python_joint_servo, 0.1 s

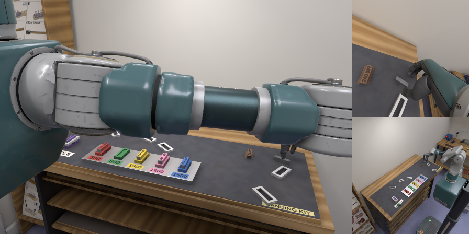R joints 75 76 -88 83 63 -47 42, 575 -502 59, 0 0 -100, 92 -39 0, 38, tips 15 20 124, 24 73 125, 6 73 126, -10 40 66, -22 40 59. Torso joints 711. Base. Camera -244 -396 456, 89 29 -36, 32 -95 1
arm.servo_j([1.309, 1.328, -1.528, 1.452, 1.101, -0.818, 0.734])
arm.gripper.move(0.038)
arm.move_thumb(0.015, 0.020, 0.124)
arm.move_index(0.024, 0.073, 0.125)
arm.move_middle(0.006, 0.073, 0.126)
arm.move_ring(-0.010, 0.040, 0.066)
arm.move_little(-0.022, 0.040, 0.059)
torso.move(0.711)
base.move(0.000, 0.000, 0.000)

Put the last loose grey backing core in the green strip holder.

arm.servo_j([1.304, 1.324, -1.529, 1.450, 1.094, -0.815, 0.745])
arm.gripper.move(0.036)
arm.move_thumb(0.015, 0.023, 0.124)
arm.move_index(0.024, 0.071, 0.125)
arm.move_middle(0.006, 0.070, 0.126)
arm.move_ring(-0.010, 0.041, 0.066)
arm.move_little(-0.021, 0.040, 0.059)
